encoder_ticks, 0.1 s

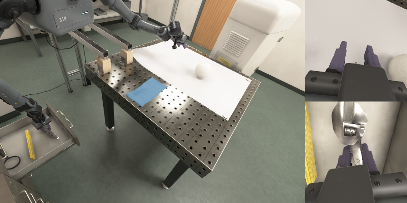R joints -34 27 -45 60 8 -18 -124, -94 -291 410, 0 0 -100, 13 99 0, 25. L joints 20 47 -23 100 44 -98 53, 535 549 952, 28 65 -71, 96 -23 17, 40. Torso joints 397. Base. Camera 701 -565 1425, -18 68 -72, 90 41 16
1660,2353,1533,2730,2141,1840,635,25,2275,2586,1787,3181,2550,931,2650,40,397,0,0,2048

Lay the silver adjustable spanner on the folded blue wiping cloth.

1577,2442,1540,2921,2164,1762,648,0,2275,2586,1787,3179,2549,932,2649,40,398,0,0,2048
